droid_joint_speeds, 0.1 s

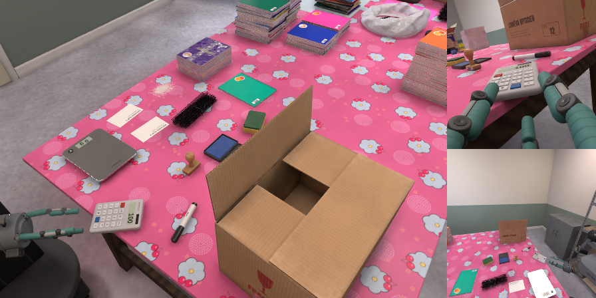R joints 15 28 145 101 53 114 -133, 383 203 19, 72 69 1, 59 -63 50, 57. Torso joints 803. Base. Camera 1064 59 848, -44 54 -71, 80 60 -3

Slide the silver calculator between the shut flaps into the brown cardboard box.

[-0.55, 0.66, 0.02, -0.05, -0.02, 0.07, 0.00, 0.56, 0.000, 0.000, 0.000, 0.00]
